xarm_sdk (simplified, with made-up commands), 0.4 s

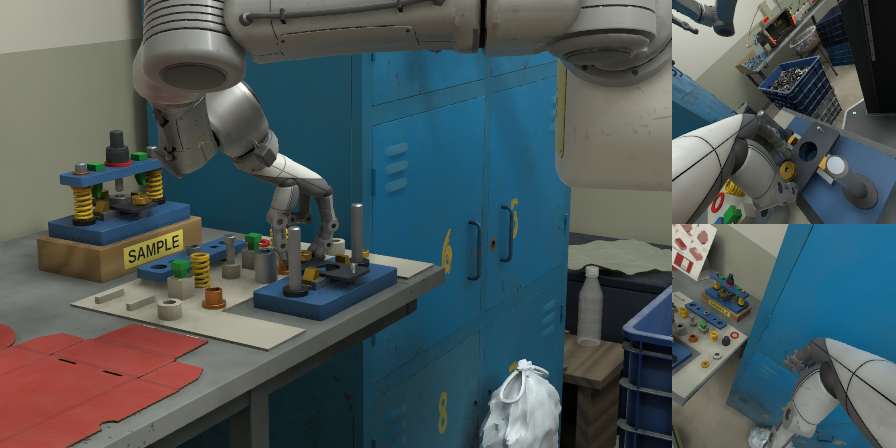R 288 -455 312, -10 12 -99, 94 -31 -14, 104, tips 9 -10 133, 25 112 135, 7 113 135, -11 113 131. L 474 -113 52, 3 -4 -100, 65 76 -1, 33, tips 15 -26 134, 26 -75 136, 7 -75 135, -11 -43 71. Camera 89 1317 466, 22 -94 -25, -97 -23 -1
right.set_servo_cartesian([287.8, -455.1, 312.2, -172.0, -4.7, 70.9])
right.set_gripper_position(850)
right.move_thumb(8.8, -10.0, 133.1)
right.move_index(24.9, 112.3, 134.9)
right.move_middle(6.5, 112.7, 135.3)
right.move_ring(-11.4, 113.1, 131.3)
left.set_servo_cartesian([474.4, -113.2, 52.1, -179.6, 2.7, 139.2])
left.set_gripper_position(269)
left.move_thumb(14.5, -25.9, 134.0)
left.move_index(25.7, -74.7, 135.7)
left.move_middle(7.0, -75.1, 135.2)
left.move_ring(-10.7, -43.2, 71.2)

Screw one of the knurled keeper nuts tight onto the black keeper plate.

right.set_servo_cartesian([287.8, -455.6, 312.0, -172.0, -4.7, 70.9])
left.set_servo_cartesian([471.4, -115.9, 53.2, -178.0, 1.4, 189.4])
left.set_gripper_position(272)
left.move_thumb(14.3, -25.7, 134.0)
left.move_index(25.7, -75.4, 135.7)
left.move_middle(7.0, -75.0, 135.3)
left.move_ring(-10.7, -43.2, 71.3)
